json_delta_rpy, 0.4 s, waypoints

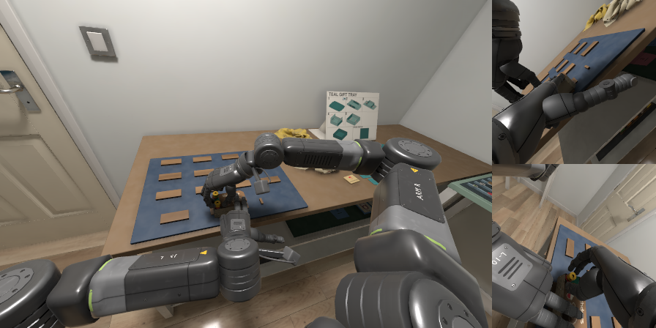R 425 -215 71, 3 6 -100, 59 80 7, 21, tips 14 29 124, 24 65 125, 6 65 125, -10 40 65, -22 40 58. L 337 -236 6, 19 -13 -97, -80 55 -23, 96, tips 120 -16 56, 26 -147 92, 2 -160 94, -9 -30 77, -19 -32 72. Base. Head -38 30. Camera 151 -58 470, 59 -53 -61, -60 -79 10

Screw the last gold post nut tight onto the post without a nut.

{"right": {"position": {"x": 2.2, "y": 0.3, "z": 0.0}, "rotation": {"roll": -0.1, "pitch": -0.5, "yaw": 37.2}, "thumb": {"thumb_x": 0.2, "thumb_y": 0.1, "thumb_z": 0.0}, "index": {"index_x": 0.0, "index_y": -0.1, "index_z": 0.0}, "middle": {"middle_x": 0.0, "middle_y": 0.3, "middle_z": 0.0}, "ring": {"ring_x": 0.0, "ring_y": 0.0, "ring_z": 0.2}, "little": {"little_x": 0.7, "little_y": -0.4, "little_z": 1.1}}, "left": {"position": {"x": -0.1, "y": 1.3, "z": -4.1}, "rotation": {"roll": 0.8, "pitch": 1.2, "yaw": 0.2}, "thumb": {"thumb_x": 0.2, "thumb_y": -0.2, "thumb_z": 0.1}, "index": {"index_x": 2.9, "index_y": -1.8, "index_z": -2.6}, "middle": {"middle_x": 4.3, "middle_y": 3.0, "middle_z": 5.0}, "ring": {"ring_x": -0.3, "ring_y": 0.1, "ring_z": 0.7}, "little": {"little_x": 1.5, "little_y": 0.2, "little_z": 0.6}}}
